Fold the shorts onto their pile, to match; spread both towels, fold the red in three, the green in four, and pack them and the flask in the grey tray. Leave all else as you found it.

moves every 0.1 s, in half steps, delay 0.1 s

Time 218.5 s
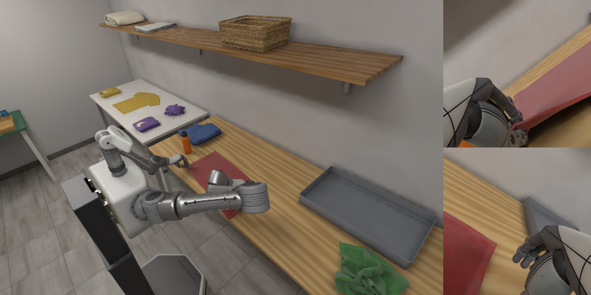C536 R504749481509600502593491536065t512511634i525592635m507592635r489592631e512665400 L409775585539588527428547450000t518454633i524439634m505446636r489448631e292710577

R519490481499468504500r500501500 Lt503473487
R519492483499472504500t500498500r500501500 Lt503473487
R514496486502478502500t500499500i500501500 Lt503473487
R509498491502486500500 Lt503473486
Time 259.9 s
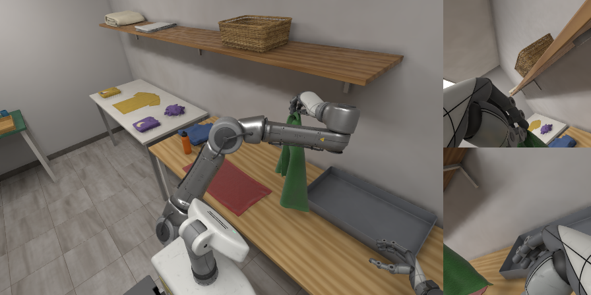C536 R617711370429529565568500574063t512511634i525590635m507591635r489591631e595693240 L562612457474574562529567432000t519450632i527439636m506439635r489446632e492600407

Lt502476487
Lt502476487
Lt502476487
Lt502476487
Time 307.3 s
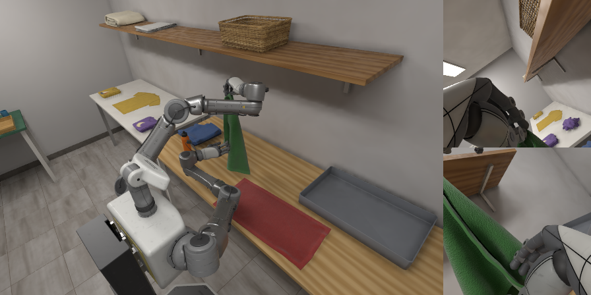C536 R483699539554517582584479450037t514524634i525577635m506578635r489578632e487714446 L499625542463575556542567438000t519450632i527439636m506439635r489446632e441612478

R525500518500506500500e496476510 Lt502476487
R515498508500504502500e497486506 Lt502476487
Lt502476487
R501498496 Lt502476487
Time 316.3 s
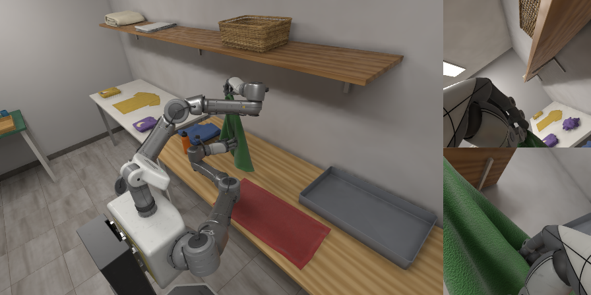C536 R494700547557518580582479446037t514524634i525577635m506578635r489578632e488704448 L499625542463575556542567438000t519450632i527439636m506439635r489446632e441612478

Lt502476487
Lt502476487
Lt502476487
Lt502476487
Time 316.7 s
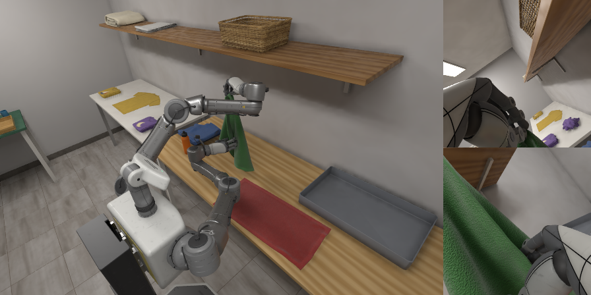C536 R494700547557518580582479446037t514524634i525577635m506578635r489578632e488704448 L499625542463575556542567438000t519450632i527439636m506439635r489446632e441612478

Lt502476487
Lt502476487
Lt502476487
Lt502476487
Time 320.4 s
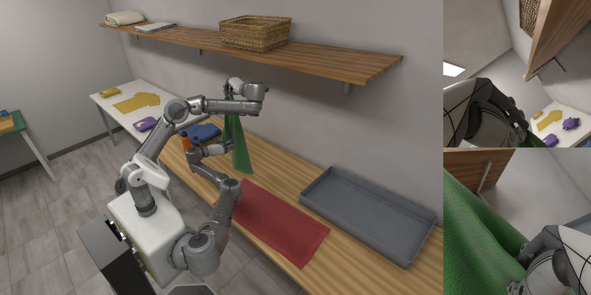C536 R491699544557518580582479446006t517540633i524562634m506564635r489563632e490705448 L499625542463575556542567438000t519450632i527439636m506439635r489446632e441612478

Rt502519493i499489496m500494498r500496500 Lt502476487
Rt503526489i498485494m500492497 Lt502476487
Rt499493502i500503501m500500501r500503500 Lt502476487
Rt499500500i499499500m500502501r500501500 Lt502476487
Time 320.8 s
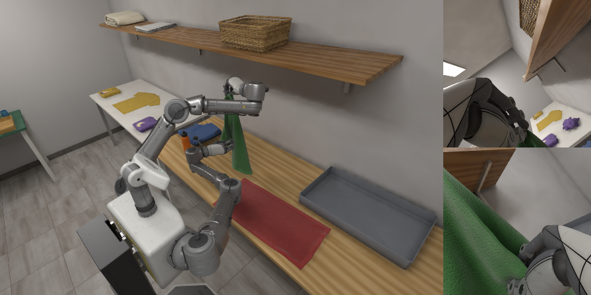C536 R491699544557518580582479446000t518545632i525560634m507560633r489559632e490705448 L499625542463575556542567438000t519450632i527439636m506439635r489446632e441612478

Rt500509497i499494498m500499500r500498500 Lt502476487
Rt501517493i499490496m500496498 Lt502476487
Rt502525489i498486494m500493497 Lt502476487
Rt503525488i497485494m499494497 Lt502476487
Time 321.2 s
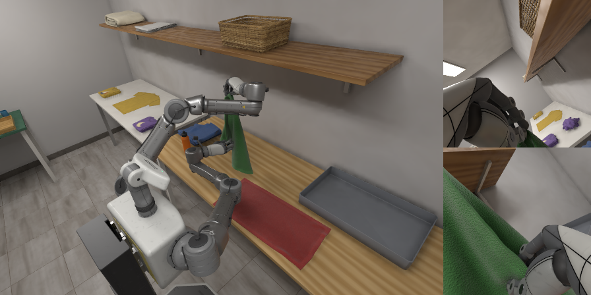C536 R491699544557518580582479446000t518545632i525560634m507560634r489558632e490705448 L499625542463575556542567438000t519450632i527439636m506439635r489446632e441612478

Rt502525488 Lt502476487
Rt502525488i498484494m499494498r500499500 Lt502476487
Rt502525488 Lt502476487
Rt503525488i498483493m500494498 Lt502476487
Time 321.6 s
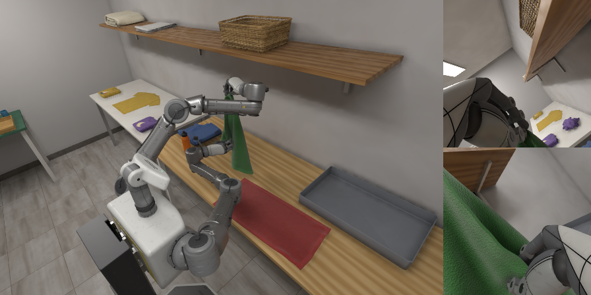C536 R491699544557518580582479446000t518546632i525560635m506559634r489557632e490705448 L499625542463575556542567438000t519450632i527439636m506439635r489446632e441612478

Rt503525488m500493497r500498500 Lt502476487
Rt503525488 Lt502476487
Rt503525488i496483493 Lt502476487
Rt503525488 Lt502476487
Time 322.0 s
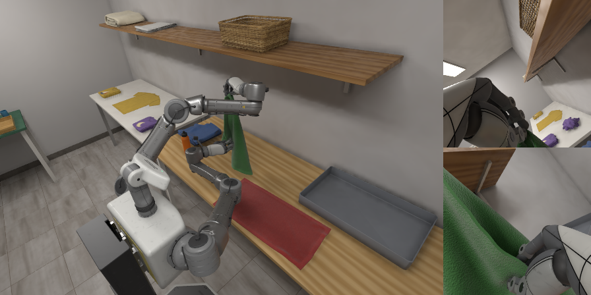C536 R491699544557518580582479446000t518547632i526560635m506559634r489555632e490705448 L499625542463575556542567438000t519450632i527439636m506439635r489446632e441612478

Rt503525488 Lt502476487
Rt503526487i496482492m500492497 Lt502476487
Rt503526487 Lt502476487
Rt503526487r500499500 Lt502476487
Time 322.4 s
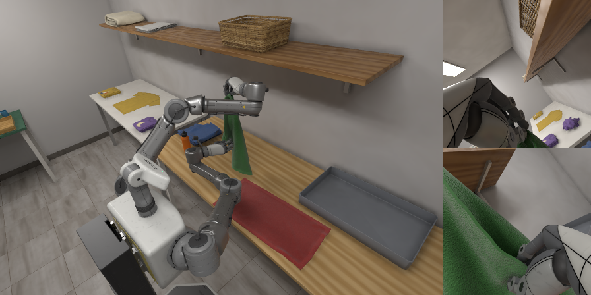C536 R491699544557518580582479446000t518547632i526560635m506559634r489555632e490705448 L499625542463575556542567438000t519450632i527439636m506439635r489446632e441612478

Rt503526487 Lt502476487
Rt503526487 Lt502476487
Rt503526487 Lt502476487
Rt503526487 Lt502476487
Rt503526487 Lt502476487
Rt503526487 Lt502476487
Rt503526487 Lt502476487
Rt503526487 Lt502476487
Rt503526487 L501496496500502500500t502476487
R499496494498498500500t503526487e510488500 L500498502500506500500t502476487
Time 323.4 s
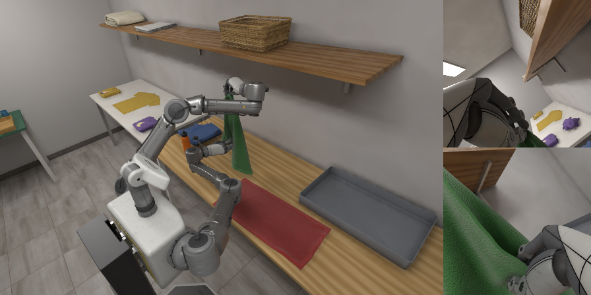C536 R491699544557518580582479446000t518547632i527559635m506559634r489554632e490705448 L499625542463575556542567438000t519450632i527439636m506439635r489446632e441612478

R499494492494496497500t503526487e516484501 L501498508500512500500t502476487
R500490488492496497500t503526487e523482498 L502500514500518500500t502476487
R500488488490496496500t503526487e521484497 L503500519500524500500t502476487
R500486488490496496500t503526487e521486495 L500502522500526500500t502476487
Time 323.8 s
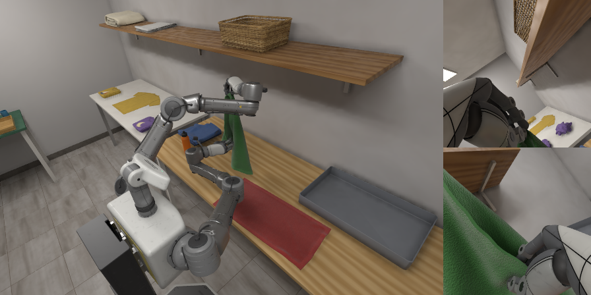C536 R491698543556520581583476449000t518547632i527559635m506559634r489554632e493702448 L500625545469575559535567434000t519450632i527439636m506439635r489446632e437610480

R500488486490494496500t503526487 L498500522500526500500t502476487
R500486486490494496500t503526487e519502493 L498502522500526498500t502476487
R504484486491496494500t503526487e515508492 L498502522500526498500t502476488m500510496
R502484486491496494500t503526487e515508492 L498502522500526500500t502476488e458490524
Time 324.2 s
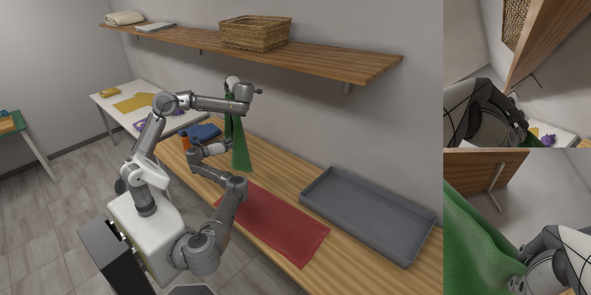C536 R491696541553524581584470454000t518547632i527559635m506559634r489554632e497700446 L501626551480575564522567429000t519450632i527439636m506439635r489446632e428607485

R503484484490494496500t503526487e517506493 L496502522500526500500t502476487e458494524
R503482484490494496500t503526487e520502491 L495502519500526498500t502476487m500510495e455496527
R505482485491494494500t503526487e522500491 L493504519500528498500t503475487e452502535
R503482484489494494500t503526487e524494492 L491506521500528500500t502478488e450512547
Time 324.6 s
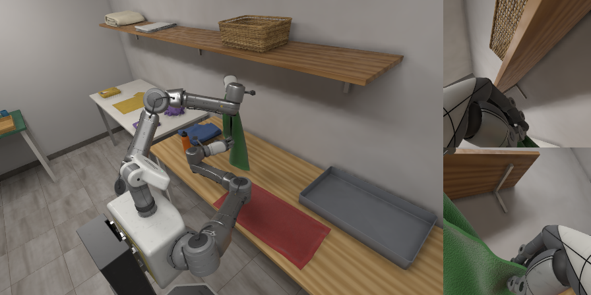C536 R492693538551529581584464460000t518547632i527559635m506559634r489554632e501701445 L501627556492575566509567426000t519448631i526441635m506440635r489446632e418604489

R505482483487494494500t503526487e526492490 L491506521500526500500t502478488e449520555
R505480483485492493500t503526487e526490490 L490508523500526500500t502479488
R507478481485492493500t503525487 L490508523500526498500t502479488
R507476479485492493500t503525487 L491508521500526498500t502479488
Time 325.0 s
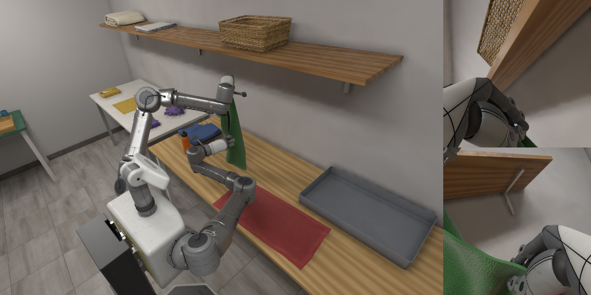C536 R492690535548535581585457468000t518548632i527559635m506559634r489554632e506700443 L499629562504575566494567426000t519447631i526441635m506440635r489446632e407606498

R507474479485492493500t503525487 L489508520500526500500t502479489
R505474481487492494500t503525487 L486510522500526500500t502479489
R507474481487492494500t503525487 L486510524500526500500t502479489
R507472479485492493500t503525487 L486510524500526500500t502479489
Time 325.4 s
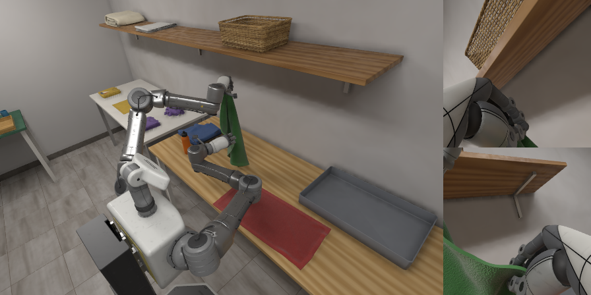C536 R494686532545541580584450478000t518548632i527559635m506559634r489554632e512696441 L498632567517575564481567428000t519447631i526441635m506441635r489446632e395609505

R509470479485492493500t503525487 L484508522500526498500t502479489
R511470480485494495500t503525487 L485508520500528498500t502479489e449524524
R511470482485492495500t503525487 L483506519500526498500t502479489
R511468482485492493500t503525487 L483504518500524500500t502479489
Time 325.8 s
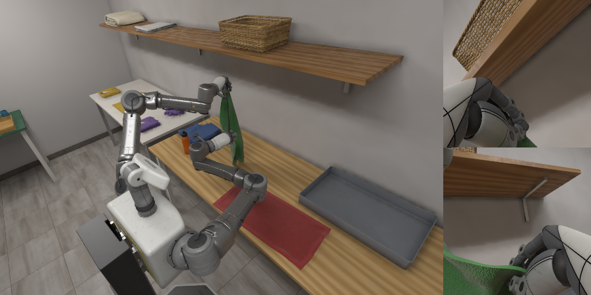C536 R496681528542548577583445488000t518548632i527559635m506559634r489554632e517691438 L495634572529574560468567433000t519447631i526441635m506441635r489446632e384614511

R511466482485492492500t503525487e525466486 L481504515500522500500t502479489
R515464482481490493500t503525487e527462484 L481504515500520500500t502479489
R515460484479488493500t503525487e529460480 L479504515498518500500t502479489e482516511
R517460484479488493500t503525487e528460478 L477504515498516502500t502479489e470520509
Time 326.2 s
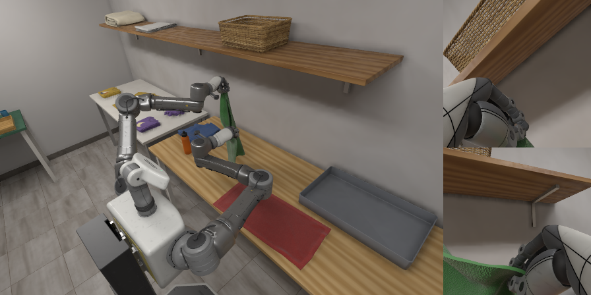C536 R498674525540555573580440501000t518548632i527559635m506559634r489554632e523685435 L492636576537575555458567438000t519447631i526441635m506441635r489446632e375618514

R519456485479488491500t503525487 L478500511498516500500t502479489
R519454485479488491500t503525487 L474502512498516500500t502479489
R518452487479488491500t503525487 L476502510500516500500t502479489
R518452487479488493500t503525487 L474502508500516502500t502479489m500509496
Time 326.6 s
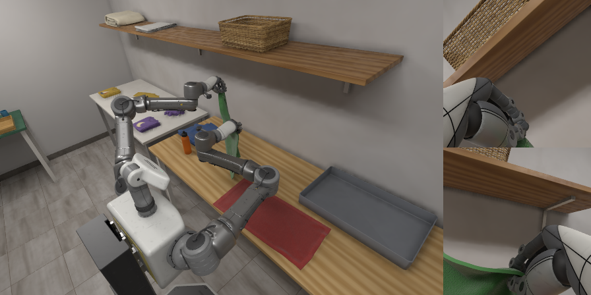C536 R502666523538563567575437518000t518548632i527559635m506559634r489554632e528676431 L487637579543576550451565442000t519446631i526440635m506441635r489446632e368622515

R520450487479490493500t503525487 L477500504498516502500t502479489
R520450489479490491500t503525487e516450476 L477498502498516502500t502479489r500501500
R518450491479488491500t503525487 L478498500500516500500t502479488i495519492
R519450493479488491500t503525487 L478496496500512500500t502479488m499509495e481514505
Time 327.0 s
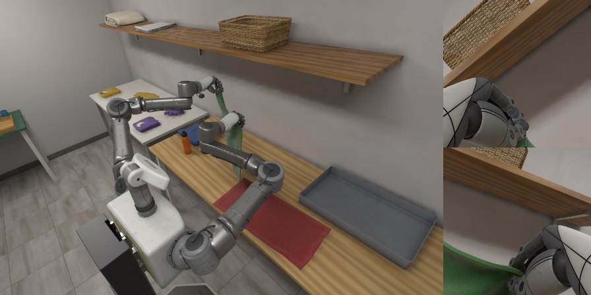C536 R506657521537571560569436533000t518548632i527559635m506559634r489554632e531667426 L483638580547577544444564448000t519446631i526440635m507441635r489446632e361624516

R519450495479488493500t502525487 L481496495498510502500t502479488e483512503
R520448499479488493500t502525487 L479498491498510502500t502479488e484506499
R524448502479488491500t502525487 L478500486498508502500t502479489m500508496
R526444504479488491500t502525487 L475498482497508504500t502480489
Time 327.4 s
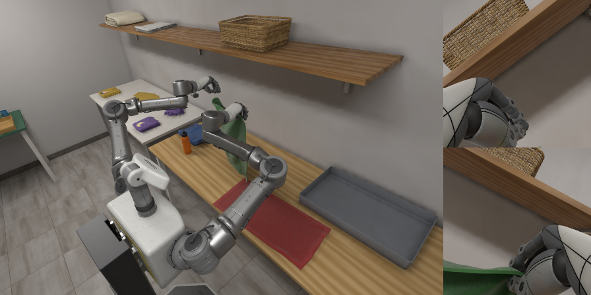C536 R510647521537578551562438548000t518548632i527559635m506559634r489554632e533657422 L479638580550577539440563452000t520445631i526440636m506448631r489447632e356627516

R526448504481490491500t502525487 L475496482t502480489e481504495
R522456504485492493500t502525487 L479496482500506502500t502479489e484510499
R514468502490492496500t502525487 L486498488500504502500t502479489r500498500e491510503
R506484501t502525487 L493498493t502479489e500504502
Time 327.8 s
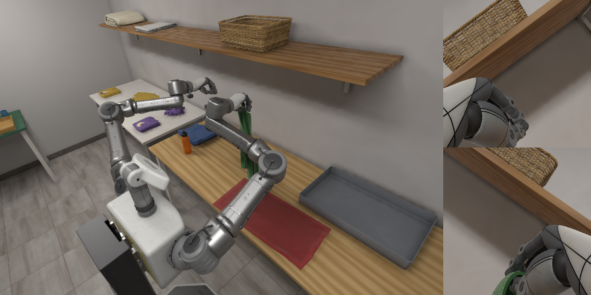C536 R515638522538582543555442560000t518548632i527559635m506559634r489554632e531649420 L474637577550578536437562454000t520445631i526439636m506449632r489447632e351628514

Rt502525487 L499498494t504481489e504500503
Rt502525487 Lt502489493i497515494m500500501e506500503
Rt502525487 Lt501497498i498510497m500497502
Rt502525487 Lt499506501i499505499m501495503
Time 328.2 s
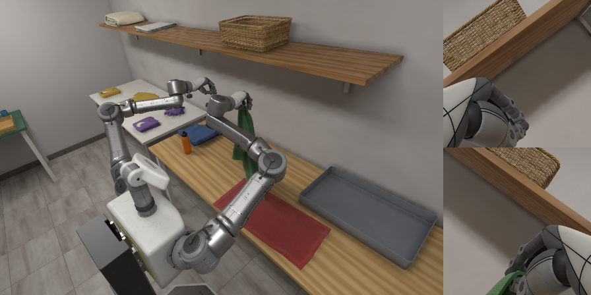C536 R515637523538582543554443562000t518548632i527559635m506559634r489554632e531647419 L474637576550579536436562454000t519446631i527440636m506448632r489445632e350628514

Rt502525487 Lt499507501i499502500
Rt502525487 Lt499506501
Rt502525487 L503498494
Rt502525487 L503496494
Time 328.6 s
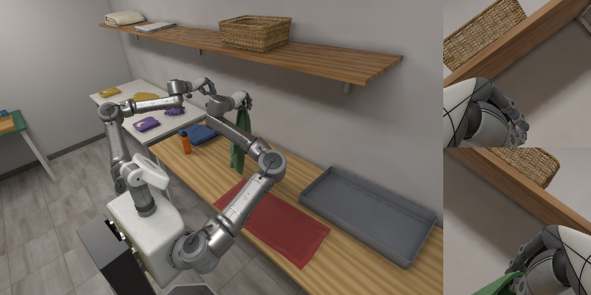C536 R515637523538582543554443562000t518548632i527559635m506559634r489554632e531647419 L473638576550579536436562454000t518452632i526441636m507445634r489445632e350628514

Rt502525487
Rt502525487 Lt500499500i499502499
Rt502525487 Lt503487495i498509496m499503498
Rt502525487 Lt505477489i497515493m499507496
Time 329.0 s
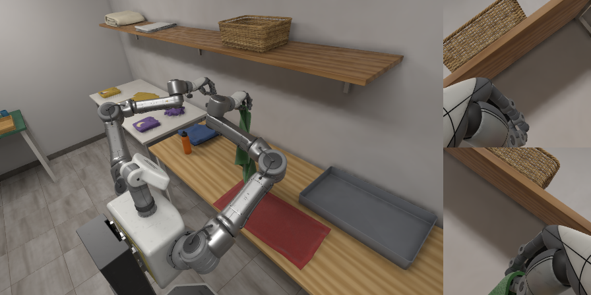C536 R515637523538582543554443562000t518548632i527559635m506559634r489554632e531647419 L474637576550579536436562454000t518453632i526442636m507444635r489445632e350628514

Rt502525487 Lt504480491i497512495m499506497
Rt502525487 Lt502491496i497507497m500502499
Rt502525487 Lt500501500i498502500m500498501
Rt502525487 Lt499506501i499500500m501496501
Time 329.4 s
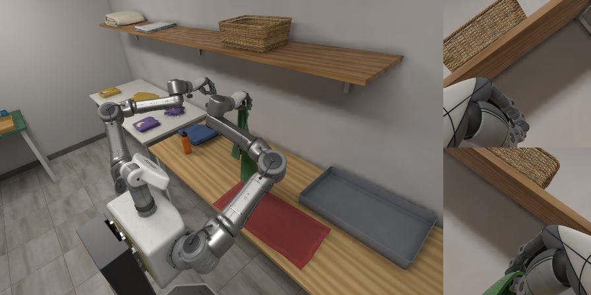C536 R515637523538582543554443562000t518548632i527559635m506559634r489554632e531647419 L474637576550579536436562454000t519449631i526441636m506446633r489445632e350628514

Rt502525487 Li500501500
Rt502525487 Lm500498501
Rt502525487
Rt502525487 Lt502490496i498507497m500503499
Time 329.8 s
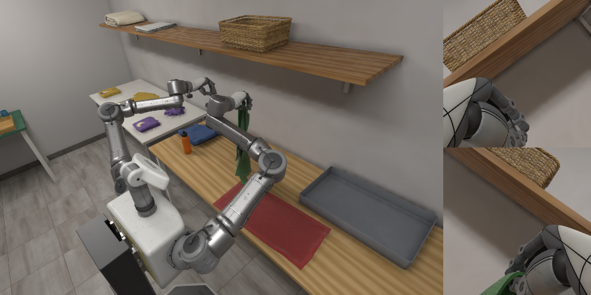C536 R515637523538582543554443562000t518548632i527559635m506559634r489554632e531647419 L474637576550579536436562454000t518454632i526442636m506443634r489445632e350628514

Rt502525487 Lt499508502i500502500m500501501
Rt502525487 Lt499506503m500502501
Rt502525487 Li500501501m500501501
Rt502525487 Lt500501501
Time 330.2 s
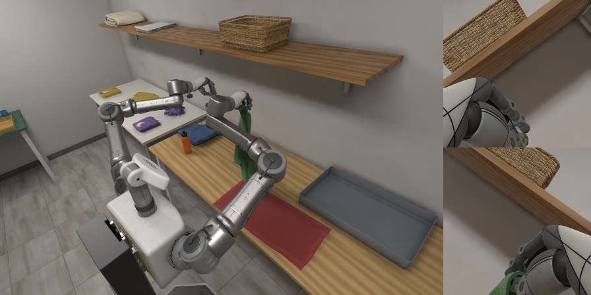C536 R515637523538582543554443562000t518548632i527559635m506559634r489554632e531647419 L474637576550579536436562454000t517459633i526443636m506445635r489445632e350628514

Rt502525487 Lt500498500i499501500
Rt502525487 Lt501497500
Rt502525487
Rt502525487 Lt500497500i500501499
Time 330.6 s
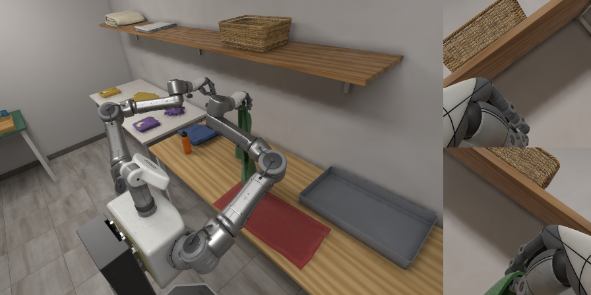C536 R515637523538582543554443562000t518548632i527559635m506559634r489554632e531647419 L474637576550579536436562454000t517457634i525444636m506445635r489445632e350628514

Rt502525487 Lt501492497i498507497m500503498
Rt502525487 Lt502480492i497513494m500506497
Rt502525487 Lt502478490i496514494m499507497
Rt502525487 Lt502488495i498509497m500504499
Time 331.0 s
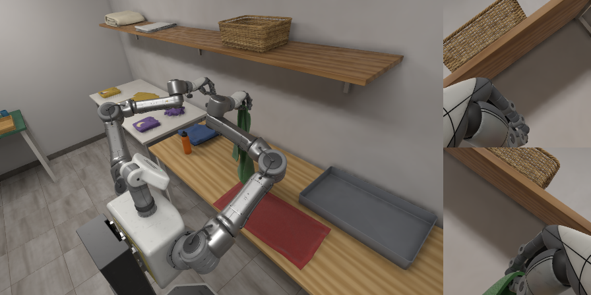C536 R515637523538582543554443562000t518548632i527559635m506559634r489554632e531647419 L474637576550579536436562454000t518454633i525445635m507447634r489445632e350628514

Rt502525487 Lt500498499i499504499m500501500
Rt502525487 Lt500502500i501502499m500499500
Rt502525487 Lm500499500
Rt502525487 Lt500500499
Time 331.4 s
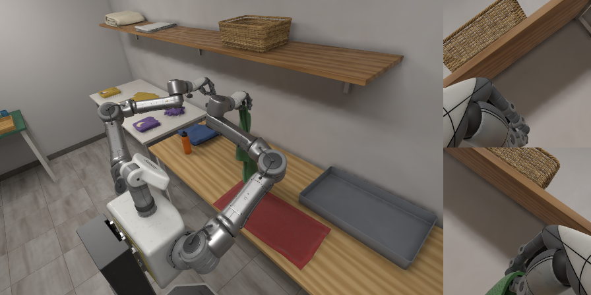C536 R515637523538582543554443562000t518548632i527559635m506559634r489554632e531647419 L474637576550579536436562454000t518456633i525445636m506447635r489445632e350628514

Rt502525487
Rt502525487
Rt502525487 Lt500499500
R501498494t502525487
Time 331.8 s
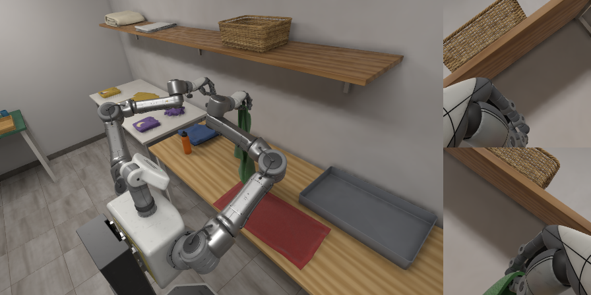C536 R515637523538582543554443562000t518548632i527559635m506559634r489554632e531647419 L474637576550579536436562454000t518456633i525445635m506447635r489445632e350628514

Rt502525487 Li499502500
R503498494t502525487 Lt500498500 B500501500
R503496494t502525487 B500502500
R503496494t502525487 Li499503499 B500503500
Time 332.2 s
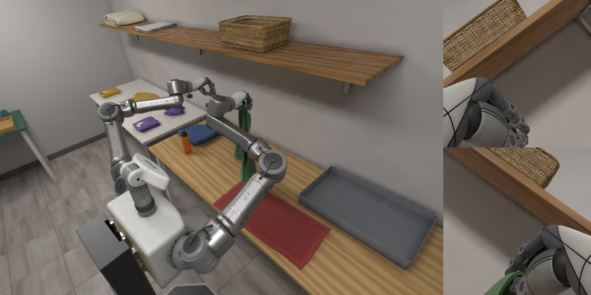C536 R515637523538582543554443561000t518548632i527559635m506559634r489554632e531648419 L474637576550579536436562454000t517456633i525445636m506447635r489445632e350628514

R501498492t502525487 B500503499
R504498490t502525487 B500504499
R506498489t502525487 Lt500497500 B500504499
R506496491t502525487 B500505500
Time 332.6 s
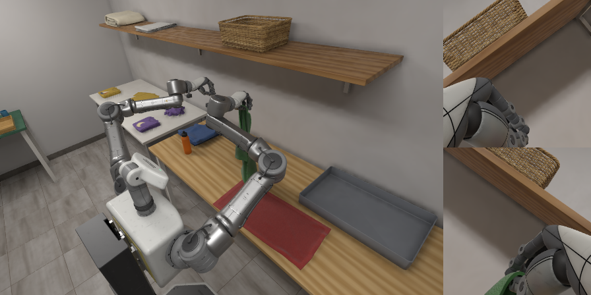C536 R515637523538582543554443561000t518548632i527559635m506559634r489554632e531648419 L473637577550579536436562454000t517456634i525445636m506447635r489445632e349628515

R504498490t502525487 B500505500
R506498489t502525487 B500506499
R506498489t502525487 B500506499
R508498487498500500500t502525487 B500507499
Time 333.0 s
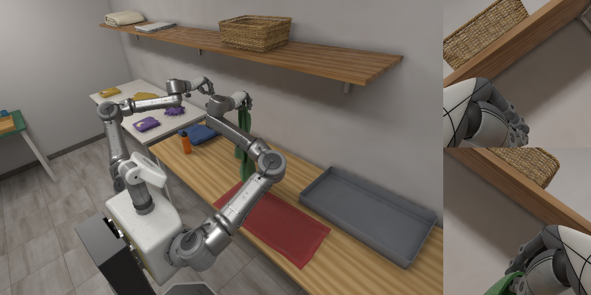C536 R515637523538582543554443561000t518548632i527559635m506559634r489554632e531648420 L472637579550579536436562454000t518456634i525445636m507446635r489445632e348628517

R508498487t502525487 B500508499
R508496485t502525487 B500508499
R508496485t502525487 B500509499
R510498485500498500500t502525487 B500509499
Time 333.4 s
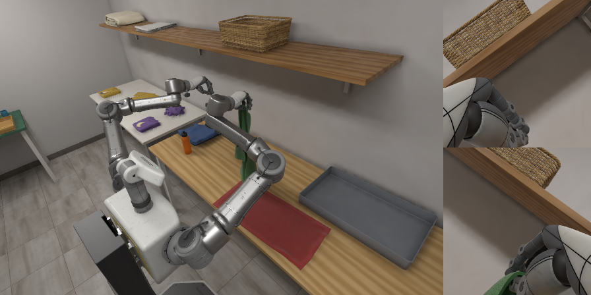C536 R515637523538582542554443562000t518548632i527559635m506559634r489554632e530648420 L470637581550579536436562454000t518456634i525445636m507446635r489445632e346628519

R511498484t502525487 Lt500498499 B500510498
R511498484t502525487 Li500502499 B500510498
R511496482t502525487 B500511499
R513498484t502525487 B500511499
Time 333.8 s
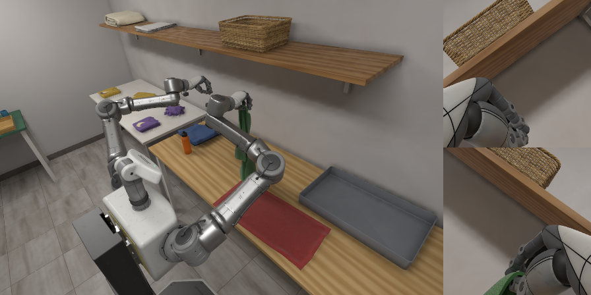C536 R515637523538582542554443562000t518548632i527559635m506559634r489554632e530649420 L468637583550579536436562455000t518456634i525445636m507446635r489445632e344628522

R511498484t502525487e513502482 B500512499
R513498482t502525487 Li499503499 B500512498
R513496480500498500500t502525487 B501512498
R515498480t502525487 B501513498
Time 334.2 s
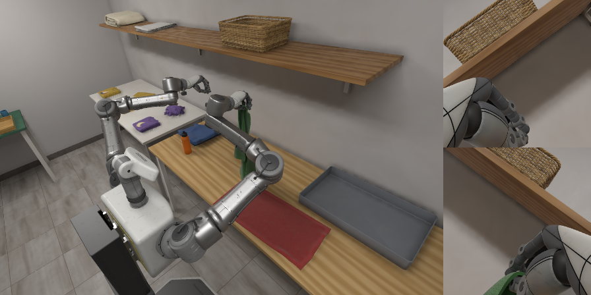C536 R515637523538582542554443562000t518548632i527559635m506559634r489554632e529649420 L465637587550579535435562455000t518455634i525445636m507446635r489445632e341628526

R515498480t502525487 B500514498
R515498480t502525487 B500514498
R511496480t502525487 B500514498
R514496478t502525487 B500514498
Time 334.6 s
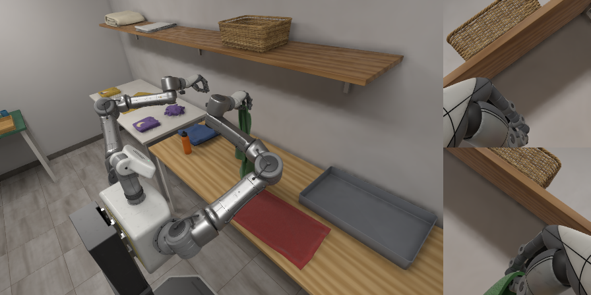C536 R515637523538582543554443562000t518548632i527559635m506559634r489554632e528650419 L463637590551579535435562455000t518455634i525445636m507446635r489445632e338628530

R518498479500498500500t502525487 B500515498
R518498477t502525487 B500516498
R518500479t502525487 B500516498
R516498478t502525487 B500516498
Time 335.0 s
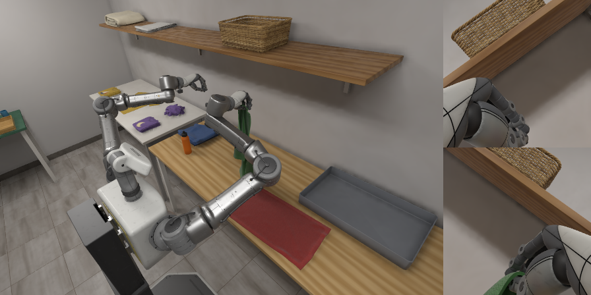C536 R515637523538582543554443562000t518548632i527559635m506559634r489554632e526651419 L460637594551579535435562456000t518455634i525445636m507446635r489445632e335628535

R516496476t502525487 B500516498
R518496475t502525487 B500516498
R520498475500498500500t502525487e512502474 B500517498
R520498475t502525487 B500517498
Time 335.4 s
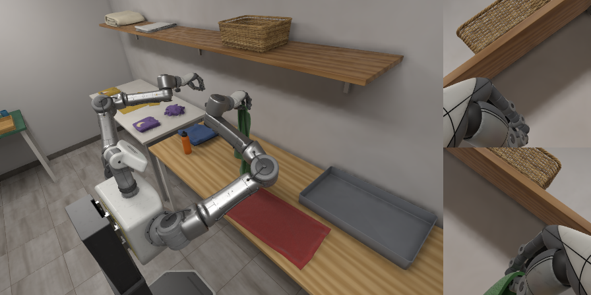C536 R514637523538582543554443562000t518548632i527559635m506559634r489554632e524652419 L456637599551579534435562456000t518455634i525445636m507446635r489445632e331628540

R518498477t502525487 B500518497
R516498476t502525487 B501517498
R520498475t502525487 B501518498
R522498475500498500500t502525487 B500518498
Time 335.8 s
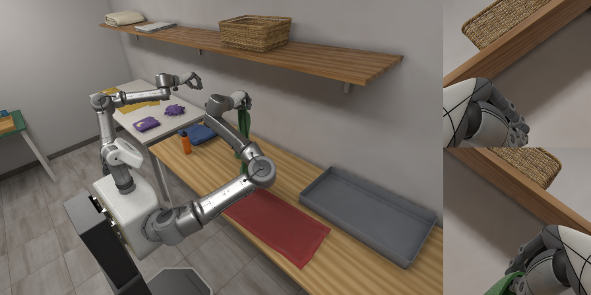C536 R514637524538582543554443562000t518548632i527559635m506559634r489554632e522653418 L452637604551579534434562456000t518455634i525445636m507446635r489445632e327628546

R520498475t502525487 B500519497
R519496473t502525487 B500518497
R519496473t502525487 B500518497
R520498475500498500500t502525487 B500518498
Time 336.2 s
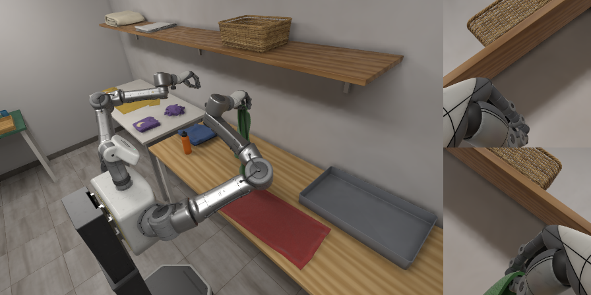C536 R514637524538582543554443562000t518548632i527559635m506559634r489554632e519654418 L449637608552579534434562457000t518455634i525445636m507446635r489445632e323628552

R521498473t502525487 B500519498
R520498475t502525487 B500519498
R520498475t502525487 B500519497
R518498475t502525487 B500519497
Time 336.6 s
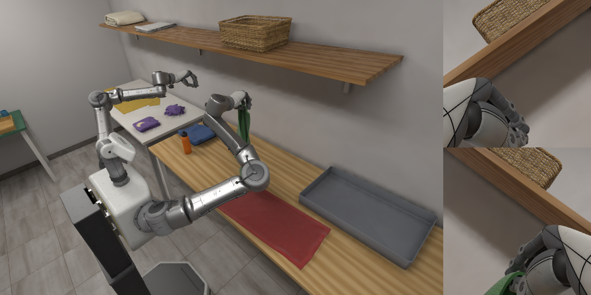C536 R514637524538582543554443562000t518548632i527559635m506559634r489554632e516655417 L445637614552579533434562457000t518455634i525445636m507446635r489445632e319628558

R521498473500498500500t502525487 B500519497
R521498473t502525487e507504471 B500519498
R521498473t502525487e507506471 B501519498
R520498475t502525487e506508473 B501519498
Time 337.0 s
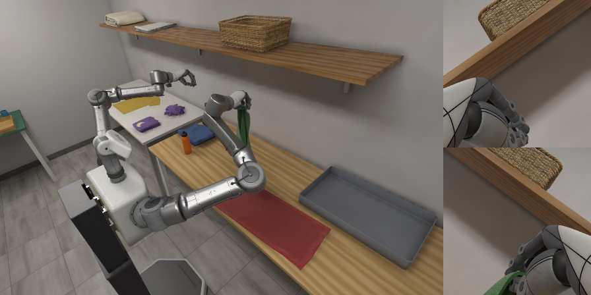C536 R514637524538582543553443562000t518548632i527559635m506559634r489554632e512657416 L441637619552579533433562458000t518455634i525445636m507446635r489445632e315628564

R520498475500498500500t502525487e504506474 B500519497
R520498475t502525487 B500518497
R519496473t502525487 B500518497
R519496473t502525487 B500518498
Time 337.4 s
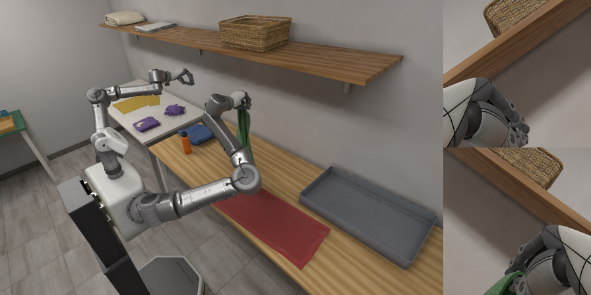C536 R514637524538582543553443562000t518548632i527559635m506559634r489554632e508657415 L438637624552579533433562458000t518455634i525445636m507446635r489445632e311628570

R520500477t502525487 B500519498
R520500477500498500500t502525487 B500518498
R518498477t502525487 B500518497
R518496475t502525487 B500518497
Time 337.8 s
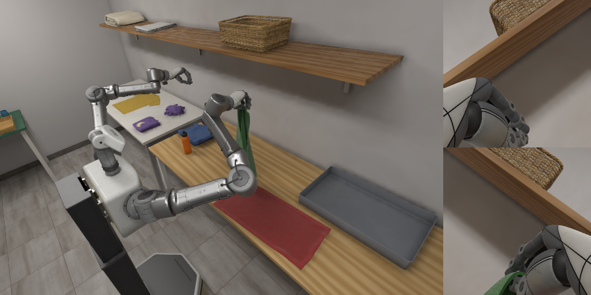C536 R514637525538582543553443563000t518548632i527559635m506559634r489554632e503659414 L434637630552579532433562459000t518455634i525445636m507446635r489445632e307628576

R519496473t502525487 B501518498
R518498477t502525487 B500517498
R518498479500498500500t502525487 B500517498
R518498477t502525487 B500517497
